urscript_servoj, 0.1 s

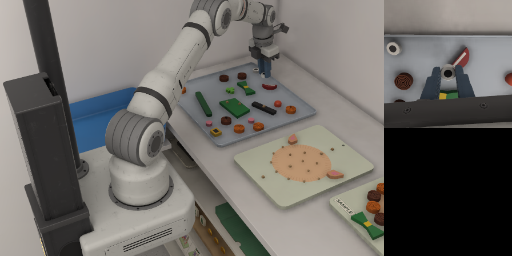R joints -32 60 56 -3 58 28, 688 384 900, 11 1 -99, 10 -99 0, 22. Torso joints 521. Base. Camera -240 -937 1808, 35 73 -58, 89 -45 -3
servoj([-0.5633, 1.0559, 0.9825, -0.0585, 1.0046, 0.4919])
rq_move(203)
set_torso([0.521])
set_base([0.000, 0.000, 0.0000])

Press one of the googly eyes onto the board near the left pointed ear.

servoj([-0.5118, 0.9394, 1.2165, -0.0584, 0.8905, 0.4469])
rq_move(255)
set_base([0.000, 0.000, -0.0003])
